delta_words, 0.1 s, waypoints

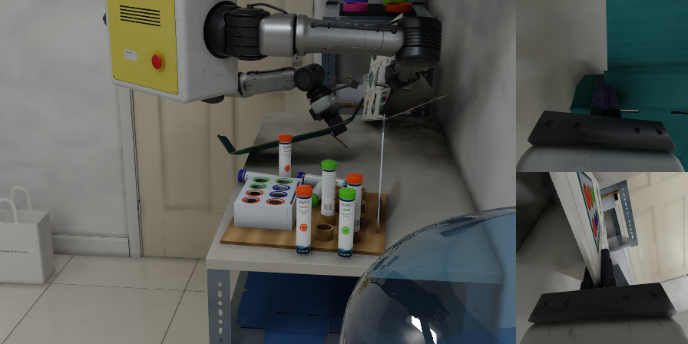R 381 457 2058, -3 34 94, -99 -15 2, 3. L 232 581 1978, 49 83 -27, -34 -11 -94, 0. Base. Camera 1528, 0 34 94, 100 0 0

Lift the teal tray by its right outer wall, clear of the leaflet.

R right 1 away 1 ccw 1 close 3 L left 9 up 10 away 37 cw 6 B500500500
